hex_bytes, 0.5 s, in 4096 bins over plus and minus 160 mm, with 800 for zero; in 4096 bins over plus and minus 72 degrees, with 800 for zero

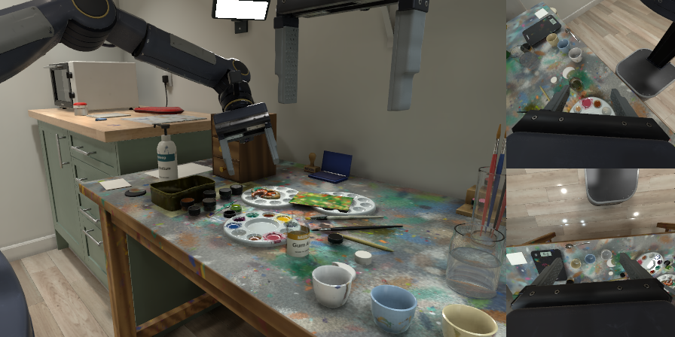R 77 15 335, 0 100 0, -67 0 74, 110. L -2 160 671, 21 70 -68, -97 23 -6, 78. Camera 327, 0 25 97, 100 1 0

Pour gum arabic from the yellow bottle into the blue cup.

8008008008008008000005FA754B129979C55CB4A7
